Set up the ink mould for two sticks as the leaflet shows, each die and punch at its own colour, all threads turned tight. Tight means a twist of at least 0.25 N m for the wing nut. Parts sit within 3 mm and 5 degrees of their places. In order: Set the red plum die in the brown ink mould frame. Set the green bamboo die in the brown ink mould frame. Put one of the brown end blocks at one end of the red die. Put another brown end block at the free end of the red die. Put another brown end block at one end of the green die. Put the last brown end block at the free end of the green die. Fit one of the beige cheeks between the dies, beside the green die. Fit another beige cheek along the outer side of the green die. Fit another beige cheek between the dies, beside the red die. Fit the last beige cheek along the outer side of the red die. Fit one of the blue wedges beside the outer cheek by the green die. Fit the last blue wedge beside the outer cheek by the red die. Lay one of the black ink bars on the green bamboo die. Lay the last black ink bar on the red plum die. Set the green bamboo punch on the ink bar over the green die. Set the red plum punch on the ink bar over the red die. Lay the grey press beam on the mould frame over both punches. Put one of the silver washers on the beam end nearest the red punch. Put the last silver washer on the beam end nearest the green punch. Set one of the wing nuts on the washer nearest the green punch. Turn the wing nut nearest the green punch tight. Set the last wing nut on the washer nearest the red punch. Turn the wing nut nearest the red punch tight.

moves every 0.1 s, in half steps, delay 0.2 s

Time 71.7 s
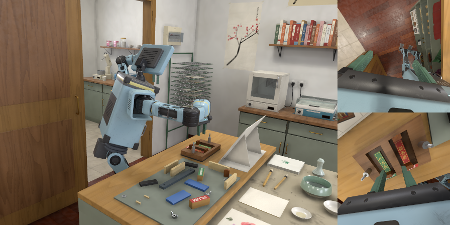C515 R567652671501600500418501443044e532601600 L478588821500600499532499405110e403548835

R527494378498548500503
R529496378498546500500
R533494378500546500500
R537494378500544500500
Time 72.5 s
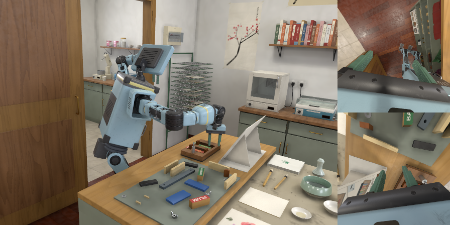C515 R580649618499600500401499511047e512599582 L478588821500600499532499405110e403548835

R545530409500526498500
R536558430500520500500
R527582452498514500500
R519580473498508500500
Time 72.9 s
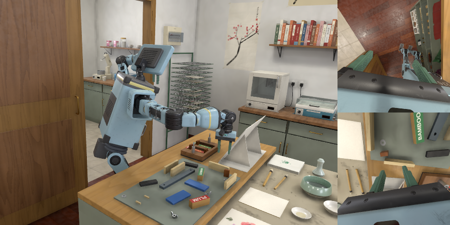C515 R590653595500600501406500533047e515599583 L478588821500600499532499405110e403548835

R511556487
R504528496500500498500
R500510500
hold
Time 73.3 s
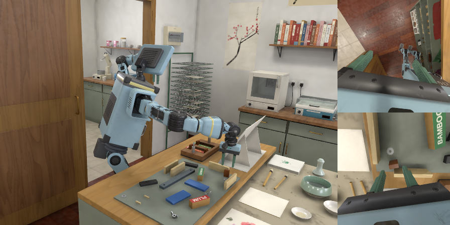C515 R593667590499600500408499538047e517603585 L478588821500600499532499405110e403548834

hold
R500506500500502500500
R498512500
R496524500500502500500
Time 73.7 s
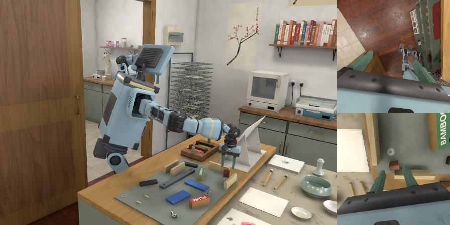C515 R593668590500600500408500538047e517603585 L478588821500600499532499405110e403548834

R496532500
R498532500
R500524500
R500512500
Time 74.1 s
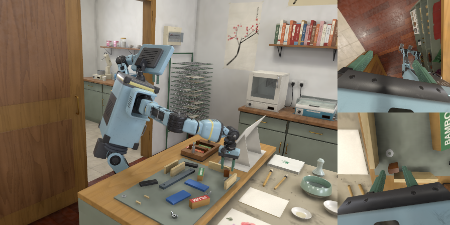C515 R592673590500600500408500540047e517604586 L478588821500600499532499405110e403548834

hold
hold
R500500500500500500477
hold
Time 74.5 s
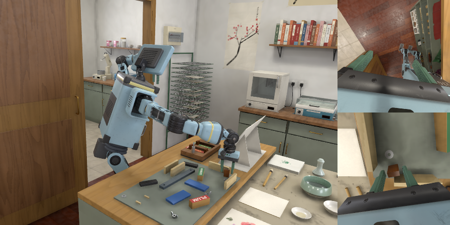C515 R592676590500600500408500540047e518605586 L478588821500600499532499405110e403548834

hold
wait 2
R500500500500500500493
R500494500
R500482500
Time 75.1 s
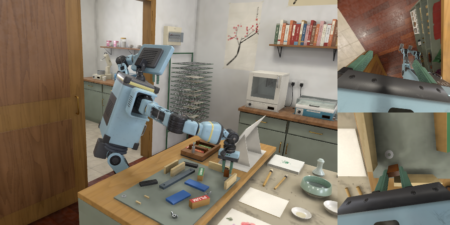C515 R593676590500600500408500540029e518605586 L478588821500600499532499405110e403548834

R502466500
R502450500
R500448500
R500458500
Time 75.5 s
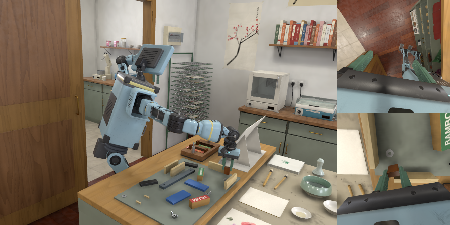C515 R593669590500600500408500540029e517603585 L478588821500600499532499405110e403548834

R500476500
hold
R500498500
hold
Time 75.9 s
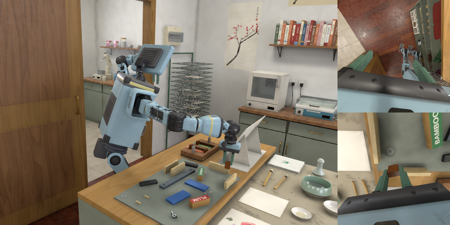C515 R593663590500600500408500540029e516602585 L478588821500600499532499405110e403548834

hold
R496484506
R491466517500496500500
R478448535500490500500
R465438558500484500500
R456448579500480500500
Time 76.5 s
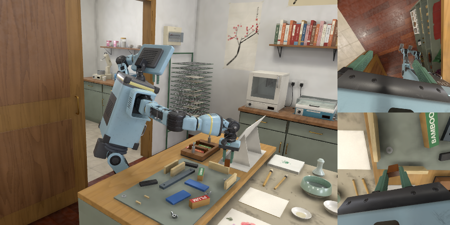C515 R591658592500600500407500538029e514600583 L478588821500600499532499405110e403548834

R449468597500474502500
R448482609500468502500
R452488615502462502500e510492505
R467492620502456502500
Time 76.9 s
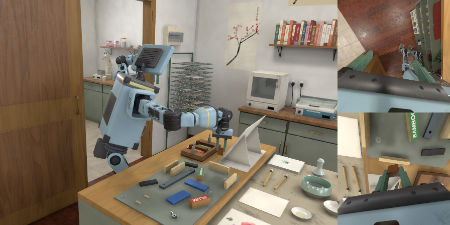C515 R581648611500600499402501521029e511599581 L478588821500600499532499405110e403548834

R479494625502450500500
R493500627500444502500
R507500626500440502500
R521500625502436500500e576500572
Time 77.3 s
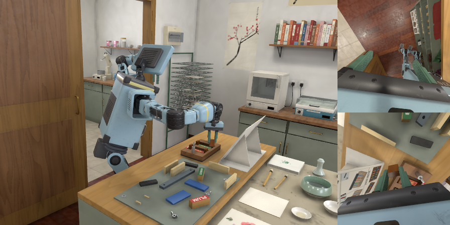C515 R575646637500600500401500486029e520598587 L478588821500600499532499405110e403548834

R529500621502434500500
R534502614502436500500
R538508602502440500500
R532522576500454500500
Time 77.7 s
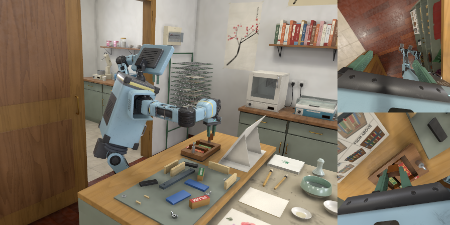C515 R580646664500600500419500441029e536599605 L478588821500600499532499405110e403548834

R521534547500470498500
R509548520
R502554504502496500500
R500556498
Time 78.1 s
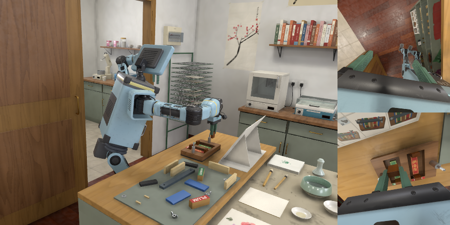C515 R586652679500600500441500419029e542602615 L478588821500600499532499405110e403548834

R500552500e498514500
R500538500
R498524500
R498512500
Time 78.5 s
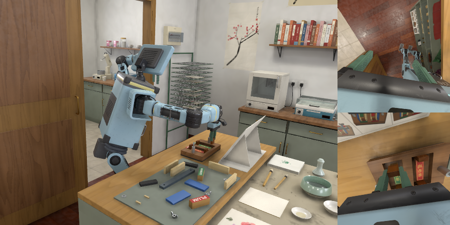C515 R586664678500600500442500419029e542606616 L478588821500600499532499405110e403548834

hold
hold
hold
R500500500
R500504500
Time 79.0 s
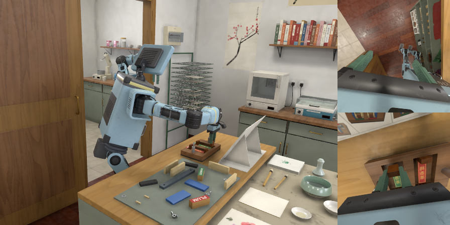C515 R586666679500600500441500419029e542607616 L478588821500600499532499405110e403548834

R500508500
R500510500
R500510500
R502508500
R502506500
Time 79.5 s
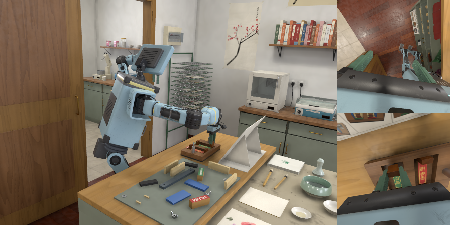C515 R586668679500600500441500419029e542608616 L478588821500600499532499405110e403548834

R502506500
R502506498
R502504498
R500506498
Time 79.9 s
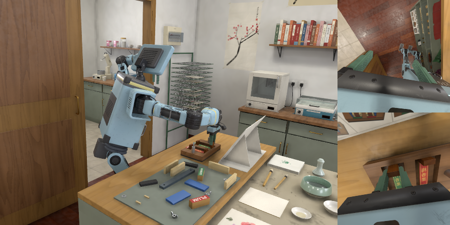C515 R586669679500600500441500419029e542608616 L478588821500600499532499405110e403548834

R500508500
R500508500
R500508500500500498500
R500510500
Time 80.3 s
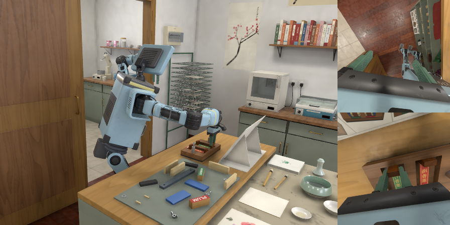C515 R586670678500600500441500419029e542609616 L478588821500600499532499405110e403548834

R500512500
R500512500
R500510500
R500508500
